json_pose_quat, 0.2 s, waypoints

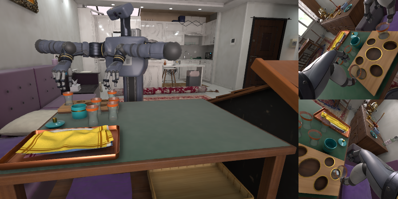R 468 -198 129, 0 0 -100, 99 14 0, 64, tips 15 7 125, 24 87 126, 7 87 125, -10 40 66, -21 39 59. L 387 19 124, 3 0 -100, -99 14 -3, 64, tips 15 -8 124, 24 -87 126, 6 -86 126, -10 -41 66, -21 -40 59. Base. Camera 1235 387 286, -95 -17 -26, -18 98 0
{"right": {"position": [0.468, -0.198, 0.129], "rotation": [0.002, -0.657, -0.754, -0.001], "gripper": 0.064, "thumb": [0.015, 0.007, 0.125], "index": [0.024, 0.087, 0.126], "middle": [0.007, 0.087, 0.125], "ring": [-0.010, 0.040, 0.066], "little": [-0.021, 0.039, 0.059]}, "left": {"position": [0.387, 0.019, 0.124], "rotation": [0.010, -0.657, 0.754, -0.010], "gripper": 0.064, "thumb": [0.015, -0.008, 0.124], "index": [0.024, -0.087, 0.126], "middle": [0.006, -0.086, 0.126], "ring": [-0.010, -0.041, 0.066], "little": [-0.021, -0.040, 0.059]}, "base": [0.000, 0.000, 0.000]}

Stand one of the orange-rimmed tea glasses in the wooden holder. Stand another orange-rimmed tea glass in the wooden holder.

{"right": {"position": [0.494, -0.184, 0.138], "rotation": [0.002, -0.642, -0.767, -0.001], "thumb": [0.015, 0.008, 0.125], "little": [-0.022, 0.039, 0.058]}, "left": {"position": [0.404, 0.027, 0.131], "rotation": [0.006, -0.640, 0.768, -0.011], "thumb": [0.015, -0.007, 0.124], "middle": [0.006, -0.087, 0.126]}, "base": [0.000, 0.000, -0.001]}
